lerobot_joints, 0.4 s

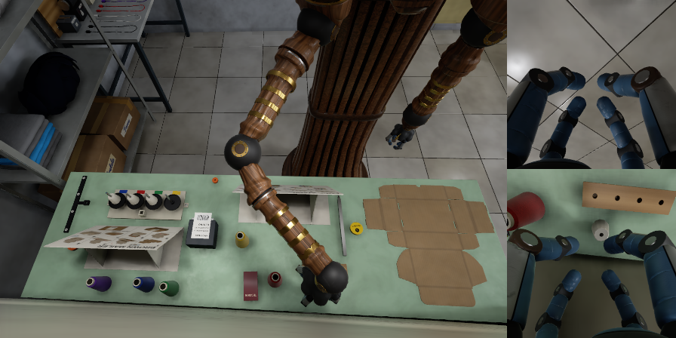R joints 35 72 -98 77 74 -78 -9, 767 -198 927, 0 0 -100, 60 80 0, 51, tips 0 -36 179, 35 0 178, 0 35 179, -35 0 178. L joints 91 -1 50 50 1 -50 -51, -177 443 424, 0 -1 -100, 0 -100 1, 29, tips 0 24 178, 25 0 179, 0 -25 179, -25 0 179. Torso joints 474. Base. Camera 853 -360 1975, -46 -7 -89, -6 100 -5
{"right_j1.pos": 35.4, "right_j2.pos": 71.7, "right_j3.pos": -98.1, "right_j4.pos": 76.6, "right_j5.pos": 73.7, "right_j6.pos": -78.4, "right_j7.pos": -8.8, "right_grip.pos": 26, "right_thumb_x.pos": 0.0, "right_thumb_y.pos": -35.7, "right_thumb_z.pos": 178.6, "right_index_x.pos": 35.4, "right_index_y.pos": 0.0, "right_index_z.pos": 178.5, "right_middle_x.pos": -0.4, "right_middle_y.pos": 35.2, "right_middle_z.pos": 178.5, "right_ring_x.pos": -35.2, "right_ring_y.pos": 0.1, "right_ring_z.pos": 178.2, "left_j1.pos": 90.6, "left_j2.pos": -0.6, "left_j3.pos": 50.4, "left_j4.pos": 50.4, "left_j5.pos": 0.5, "left_j6.pos": -50.1, "left_j7.pos": -51.3, "left_grip.pos": 15, "left_thumb_x.pos": 0.0, "left_thumb_y.pos": 24.4, "left_thumb_z.pos": 178.4, "left_index_x.pos": 24.6, "left_index_y.pos": -0.1, "left_index_z.pos": 178.7, "left_middle_x.pos": 0.0, "left_middle_y.pos": -24.7, "left_middle_z.pos": 178.8, "left_ring_x.pos": -24.5, "left_ring_y.pos": -0.1, "left_ring_z.pos": 178.7, "t1.pos": 474.4, "forward.pos": 0.0, "left.pos": 0.0, "turn_left.pos": 0.0}

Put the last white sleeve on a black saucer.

{"right_j1.pos": 35.7, "right_j2.pos": 71.6, "right_j3.pos": -98.0, "right_j4.pos": 76.7, "right_j5.pos": 73.7, "right_j6.pos": -78.3, "right_j7.pos": -8.9, "right_grip.pos": 26, "right_thumb_x.pos": 0.0, "right_thumb_y.pos": -35.7, "right_thumb_z.pos": 178.5, "right_index_x.pos": 35.8, "right_index_y.pos": 0.0, "right_index_z.pos": 178.1, "right_middle_x.pos": -0.4, "right_middle_y.pos": 35.2, "right_middle_z.pos": 178.2, "right_ring_x.pos": -34.8, "right_ring_y.pos": 0.0, "right_ring_z.pos": 177.8, "left_j1.pos": 90.5, "left_j2.pos": -0.9, "left_j3.pos": 50.3, "left_j4.pos": 50.7, "left_j5.pos": 1.0, "left_j6.pos": -50.1, "left_j7.pos": -51.4, "left_grip.pos": 15, "left_thumb_x.pos": 0.0, "left_thumb_y.pos": 25.3, "left_thumb_z.pos": 178.3, "left_index_x.pos": 24.6, "left_index_y.pos": 0.0, "left_index_z.pos": 178.7, "left_middle_x.pos": 0.0, "left_middle_y.pos": -24.7, "left_middle_z.pos": 178.8, "left_ring_x.pos": -24.6, "left_ring_y.pos": -0.1, "left_ring_z.pos": 178.7, "t1.pos": 474.4, "forward.pos": 3.1, "left.pos": 23.2, "turn_left.pos": 0.0}
